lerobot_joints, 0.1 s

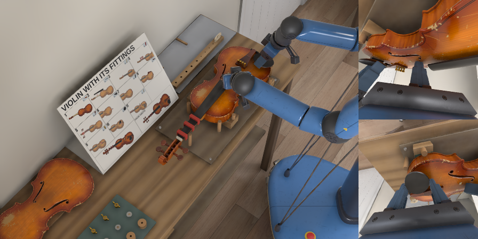R joints 5 -27 128 -11 -83 32, 332 -279 960, 29 -22 -93, 60 80 0, 57. L joints -35 12 80 36 -61 -55, 455 -193 956, 11 -71 -70, 99 15 0, 0. Torso joints 820. Base. Camera 614 979 2378, 2 -57 -82, -100 0 -2
{"right_j1.pos": 4.6, "right_j2.pos": -26.7, "right_j3.pos": 127.6, "right_j4.pos": -11.3, "right_j5.pos": -82.7, "right_j6.pos": 31.6, "right_grip.pos": 61, "left_j1.pos": -35.5, "left_j2.pos": 12.3, "left_j3.pos": 79.5, "left_j4.pos": 35.8, "left_j5.pos": -61.5, "left_j6.pos": -54.8, "left_grip.pos": 0, "t1.pos": 820.2, "forward.pos": 0.0, "left.pos": 0.0, "turn_left.pos": 0.0}

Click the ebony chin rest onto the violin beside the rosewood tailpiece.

{"right_j1.pos": 4.9, "right_j2.pos": -26.2, "right_j3.pos": 125.5, "right_j4.pos": -11.0, "right_j5.pos": -81.3, "right_j6.pos": 31.7, "right_grip.pos": 51, "left_j1.pos": -35.6, "left_j2.pos": 12.9, "left_j3.pos": 77.7, "left_j4.pos": 35.5, "left_j5.pos": -61.3, "left_j6.pos": -55.0, "left_grip.pos": 0, "t1.pos": 819.2, "forward.pos": -0.1, "left.pos": 0.0, "turn_left.pos": 0.0}
